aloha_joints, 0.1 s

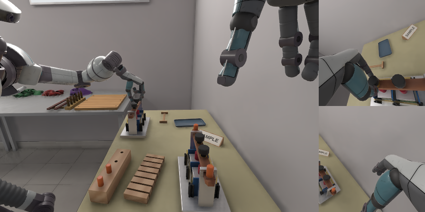R joints 23 110 19 91 105 -64 8, 680 -613 429, 0 0 -100, 100 0 0, 119, tips 21 -14 152, 30 130 154, 6 130 155. L joints 92 52 -56 126 48 -95 63, 676 175 177, 0 1 -100, -100 -3 0, 15, tips 22 -33 153, 23 -82 154, 9 -54 87. Torso joints 405. Base. Camera 446 -784 461, 35 88 -32, 93 -37 -2
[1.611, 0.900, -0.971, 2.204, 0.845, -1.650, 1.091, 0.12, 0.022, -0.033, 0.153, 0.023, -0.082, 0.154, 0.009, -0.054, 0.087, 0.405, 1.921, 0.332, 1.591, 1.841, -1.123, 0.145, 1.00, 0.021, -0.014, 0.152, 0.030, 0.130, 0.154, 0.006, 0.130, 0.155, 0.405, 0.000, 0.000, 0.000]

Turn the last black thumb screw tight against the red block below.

[1.609, 0.984, -0.961, 2.145, 1.074, -1.351, 0.622, 0.00, 0.023, -0.044, 0.150, 0.024, -0.071, 0.152, 0.009, -0.054, 0.083, 0.400, 1.923, 0.333, 1.587, 1.843, -1.121, 0.142, 1.00, 0.021, -0.014, 0.152, 0.030, 0.130, 0.154, 0.006, 0.130, 0.155, 0.405, 0.000, 0.000, 0.000]
